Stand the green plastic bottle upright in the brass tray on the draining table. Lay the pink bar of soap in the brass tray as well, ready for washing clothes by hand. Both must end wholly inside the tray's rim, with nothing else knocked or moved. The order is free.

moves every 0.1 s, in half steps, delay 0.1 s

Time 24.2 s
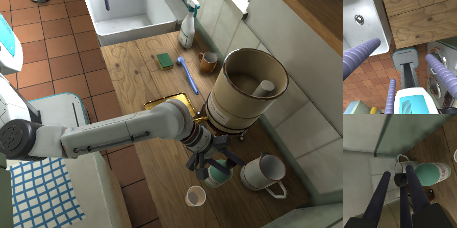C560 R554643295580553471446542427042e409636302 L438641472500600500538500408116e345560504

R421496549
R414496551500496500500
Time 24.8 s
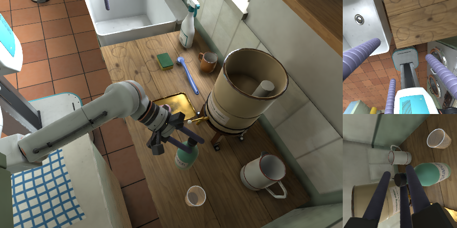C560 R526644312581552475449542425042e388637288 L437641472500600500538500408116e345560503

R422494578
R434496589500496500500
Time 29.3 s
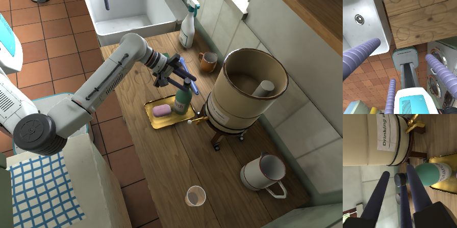C560 R532660378584552486460543419068e418642311 L437641472500600500538500408116e345560503

R498494501
R498474501
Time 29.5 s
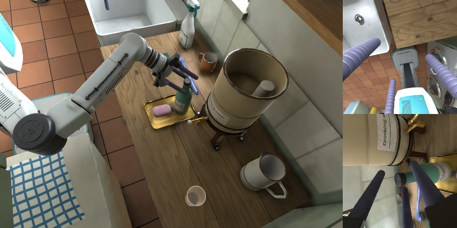C560 R532660378584552486460543419068e418641311 L437641472500600500538500408116e345560503

R494448502
R479422500
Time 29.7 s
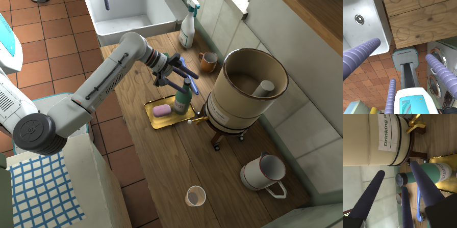C560 R532657378584552486460543419068e418641311 L438641472500600500538500408116e345560503

R462410500
R441416498
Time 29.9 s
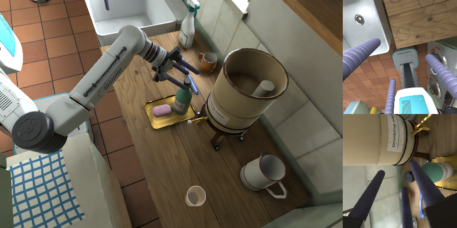C560 R530649378584552486460543419068e418638311 L438641472500600500538500408116e345560503

R428430498
R436448498
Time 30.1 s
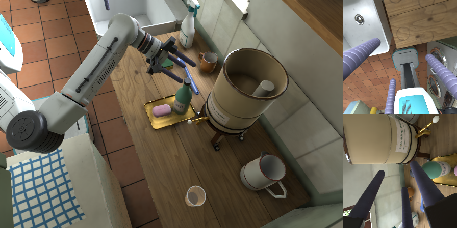C560 R524640378584552486460543419068e416635310 L437641472500600500538500408116e345560503

R456466500
R479484500
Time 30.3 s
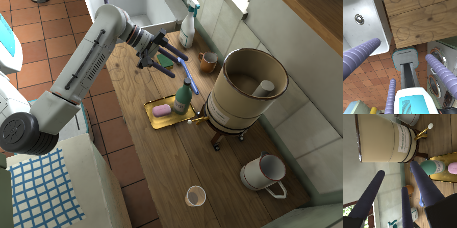C560 R517634378584552486460543419068e414633308 L437641472500600500538500408116e345560503

R494496500
hold
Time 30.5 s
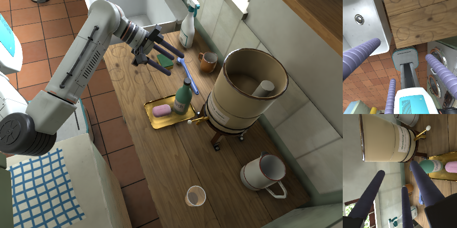C560 R514632378584552486460543419068e414633307 L437641472500600500538500408116e345560503

R496498501
hold
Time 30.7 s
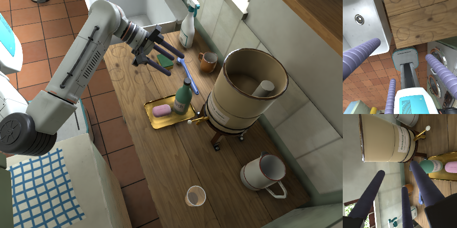C560 R515633377584553486460543419068e414633307 L438641472500600500538500408116e345560503

hold
hold
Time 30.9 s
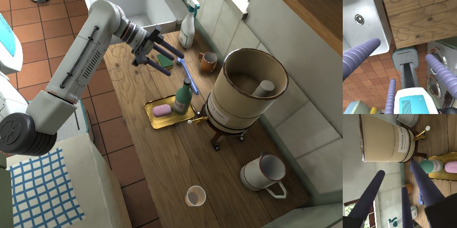C560 R514632377584552486460543419068e414632307 L437641472500600500538500408116e345560503

R497496503
hold
hold
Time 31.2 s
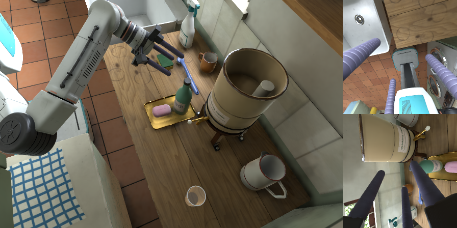C560 R514632378584553486460543419068e414632307 L437641472500600500538500408116e345560503

hold
hold
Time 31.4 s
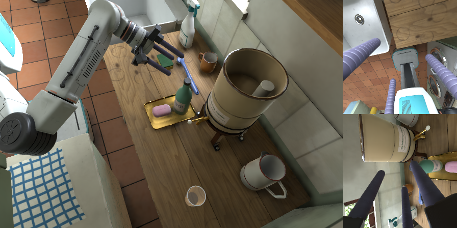C560 R514632378584553486460543419068e414632307 L437641472500600500538500408116e345560503

hold
hold
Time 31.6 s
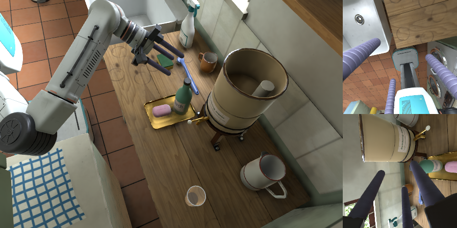C560 R514632378584553486460543419068e414632307 L437641472500600500538500408116e345560503

hold
hold
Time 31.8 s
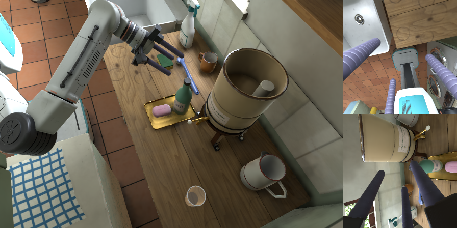C560 R514632378584553486460543419068e414632307 L437641472500600500538500408116e345560503

hold
hold
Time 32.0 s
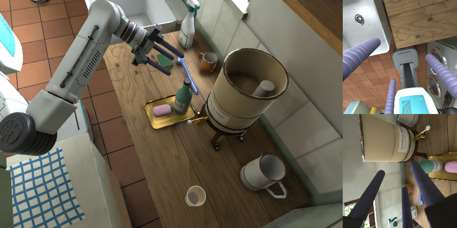C560 R514632378584552486460543419068e414632307 L437641472500600500538500408116e345560503

done
